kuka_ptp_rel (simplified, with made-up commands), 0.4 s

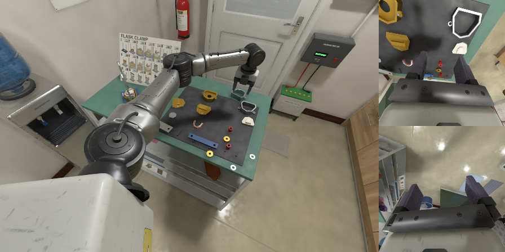R joints 99 62 -89 109 97 -98 47, 479 -335 299, 0 0 -100, 0 -100 0, 94. L joints 71 71 -68 64 83 -91 49, 505 653 180, 0 0 -100, 84 -54 0, 60. Torso joints 415. Base. Head 83 53. Camera 169 74 676, 7 60 -80, 99 -12 0

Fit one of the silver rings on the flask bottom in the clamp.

R: PTP_REL {A1 -0.02, A2 -0.01, A3 -0.01, A4 0.06, A5 0.01, A6 0.03, A7 0.06}
L: PTP_REL {A1 -2.19, A2 -10.22, A3 -0.53, A4 -13.72, A5 -2.73, A6 5.31, A7 -3.75}
L: GRIP(87.2)
